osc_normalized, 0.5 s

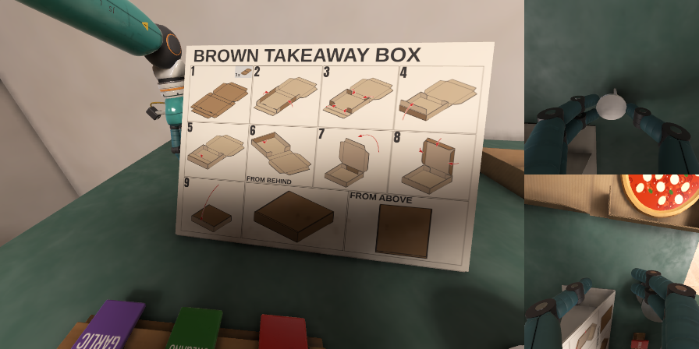R 338 -401 174, 1 0 -100, -100 1 -1, 54, tips 0 -36 145, 12 35 146, -12 35 146. L 627 165 35, -1 -11 -99, 99 -16 1, 35, tips 0 27 145, 12 -25 147, -12 -24 146. Base. Head -1 32. Camera 197 -1 242, 85 -1 -52, -1 -100 0

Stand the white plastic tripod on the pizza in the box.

[0.000, 0.000, 0.000, 0.000, 0.000, 0.000, 0.13, 0.000, 0.000, 0.000, 0.000, 0.000, 0.000, 0.000, 0.000, 0.000, -0.059, 0.024, 0.434, 0.000, 0.000, 0.000, 0.68, 0.000, 0.000, 0.000, 0.000, 0.000, 0.000, 0.000, 0.006, -0.004, 0.000, 0.000, 0.000, 0.000, 0.000]
